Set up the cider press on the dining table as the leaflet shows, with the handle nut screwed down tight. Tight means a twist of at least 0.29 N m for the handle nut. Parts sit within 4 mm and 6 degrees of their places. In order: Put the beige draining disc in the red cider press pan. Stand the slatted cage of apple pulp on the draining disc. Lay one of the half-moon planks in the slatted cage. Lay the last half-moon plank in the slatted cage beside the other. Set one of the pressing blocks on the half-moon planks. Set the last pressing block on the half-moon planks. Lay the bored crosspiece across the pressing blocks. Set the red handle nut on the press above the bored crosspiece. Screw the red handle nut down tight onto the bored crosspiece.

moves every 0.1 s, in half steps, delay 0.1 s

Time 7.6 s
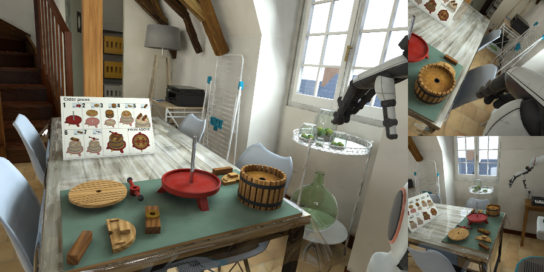C515 R612531432499600500460500592137t521485675i530648677m506649678r482650673l460647646e579453315

hold
B504503500
B514511500
B527521500
B535528501
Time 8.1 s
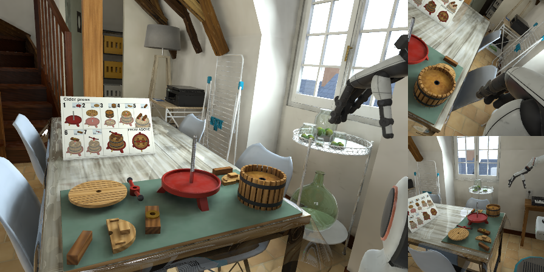C515 R607530435499600500460499592137t521484675i530648677m506649678r482650673l460647646e572453319

B538531501
B535528500
B526520500
B513510500
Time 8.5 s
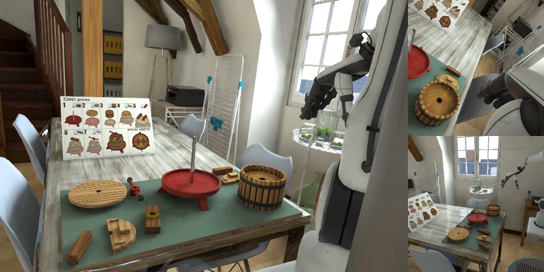C515 R589531444500600500460500592137t521484675i530648677m506649678r482650673l460647646e556453327

hold
hold
hold
hold
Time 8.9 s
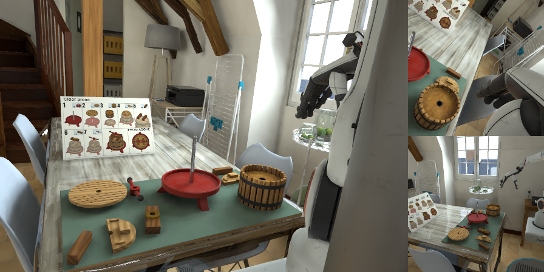C515 R589531444499600500460500592137t521484675i530648677m506649678r482650673l460647646e555453328

hold
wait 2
Rt500497499i500505498m500502499
Rt499486494i500511494m500510494r500505497l500502499
Rt500474485i500526483m500522485r500517490l499509494
